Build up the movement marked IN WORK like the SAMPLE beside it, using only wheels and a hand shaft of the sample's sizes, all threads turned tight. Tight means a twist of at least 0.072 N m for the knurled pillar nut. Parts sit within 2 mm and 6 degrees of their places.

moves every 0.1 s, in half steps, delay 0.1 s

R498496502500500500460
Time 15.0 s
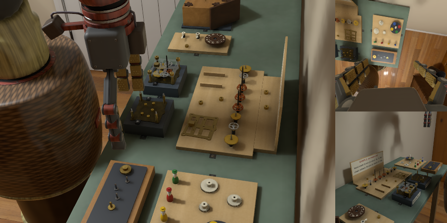C540 R476607377500600500493500400132e418484445

R501496508500500500460
R508498517500500500460
R521498536500502500500
R536496556
R550496576500502500460
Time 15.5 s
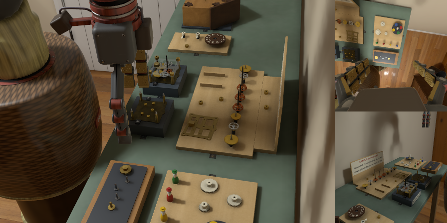C540 R480607381500600500492500400127e418484446

R560496589500504498460
R565496594500506498460
R565496596502506498460
R563498597502506500460
R565498596502506500460
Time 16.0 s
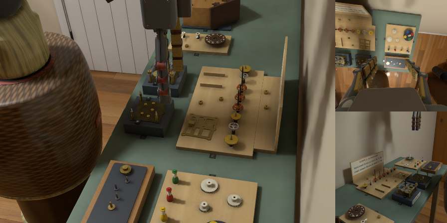C540 R495607404500600499488499401084e420483453

R565498596502508498460
R567498596502508498460
R565506596502508498460
R567522596502508500460
R565540596502508500500
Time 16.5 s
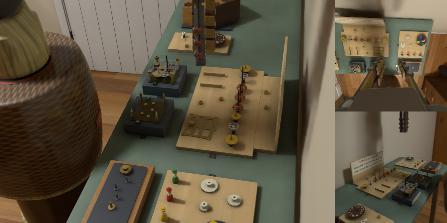C540 R511608426500600499482499402043e427484457

R567556596502508498500
R565562594502506498500
R565564594502504498500
R562562589502504498500
R555560578
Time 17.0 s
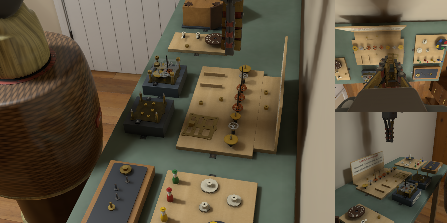C540 R530623453499600499476498403012e444491462

R540544559504502497500
R527524539504502497500
R513508519
hold
hold
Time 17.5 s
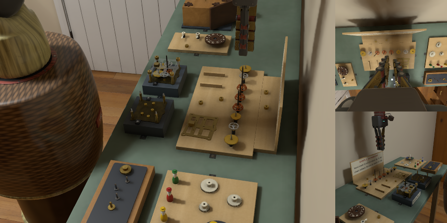C540 R538632465499600500474499403012e455497466

hold
hold
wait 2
R497494496
hold
R497494496
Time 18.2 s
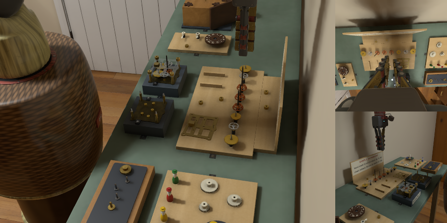C540 R538632465500600500474500403012e455497466

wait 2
R498498498
R498508498e508516501
R496526499e508532501
R496542499e510546501
R498548498e512550500
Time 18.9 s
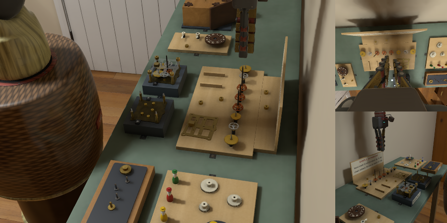C540 R538634464500600500474500403012e455500466

R498544498e510548501
R498532498e504544499
R498514498e502530500
hold
hold
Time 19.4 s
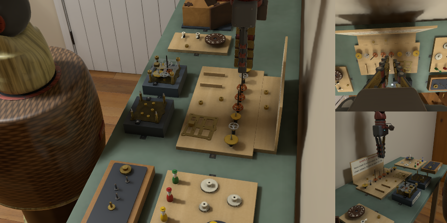C540 R538644465500600500474500403012e455510466

hold
hold
hold
hold
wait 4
R496514497
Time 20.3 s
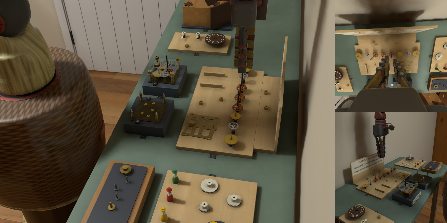C540 R538644465500600500474500403012e455510466

R494532497
R494556497
R498568498
R498568498
R498560498
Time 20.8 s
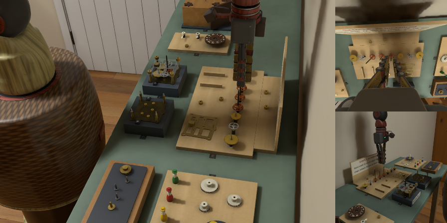C540 R537657464500600500474500403012e460514466

R498552498
R496548499
R498540498
R498534498
R498518498
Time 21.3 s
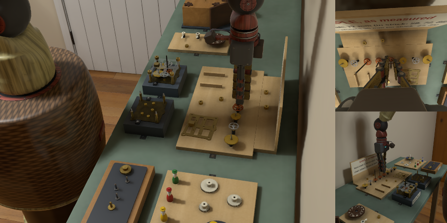C540 R537670464500600500474500403012e467521466

R498504498
hold
R498496498500498498488
hold
R498498498500500500500
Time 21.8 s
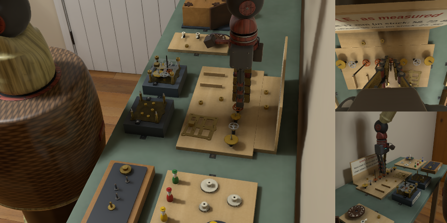C540 R537672464501600500475500403012e468522466

hold
hold
hold
hold
hold
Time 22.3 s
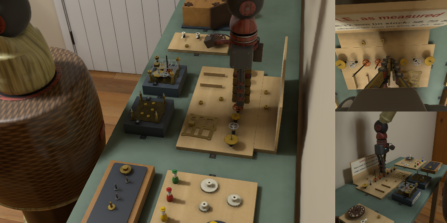C540 R537672464500600500475500403002e469522466

hold
hold
R498482498
R498464498
R498434498
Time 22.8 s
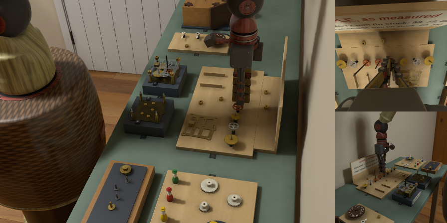C540 R537670464500600500474500403002e468522466

R498412498
R498404498
R492412499
R478438499
R453464498
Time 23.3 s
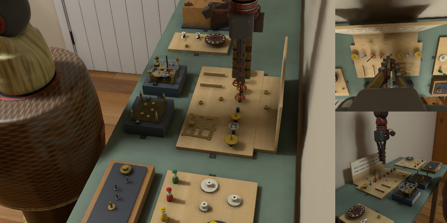C540 R536650464501600500475500403002e458512466

R419486497
R393492496
R376496496
R372496497
R372498497
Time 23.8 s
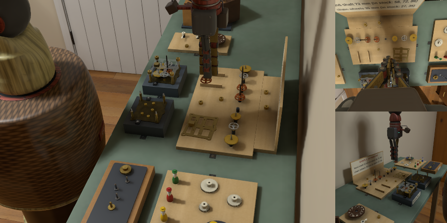C540 R516647464501600500475500403002e441504466

R374498496
R382498495
R395500496
R425514498
R455532498
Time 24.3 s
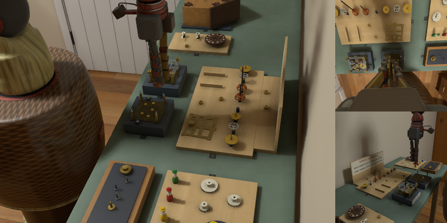C540 R484647463501600500475500403002e418498467

R480554499
R494562499
R498556498
R498538498
R496518499
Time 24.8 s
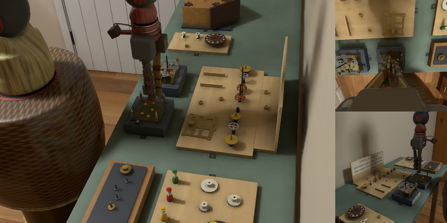C540 R480661463500600500475500403002e426502466

R496504499
hold
hold
hold
hold
hold
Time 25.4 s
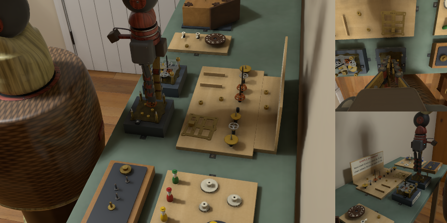C540 R480663463500600500475500403002e428503466

hold
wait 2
R498504498
R498510498
R498510498
R498504498
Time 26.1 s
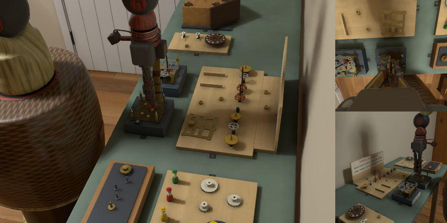C540 R480665463500600500475500403002e430503466

R498502498
R498502498
R500502500
R500502500
R498502498
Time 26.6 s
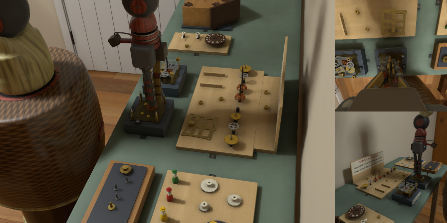C540 R480666463500600500475500403002e431504466

hold
R498500498
hold
R498498498
hold
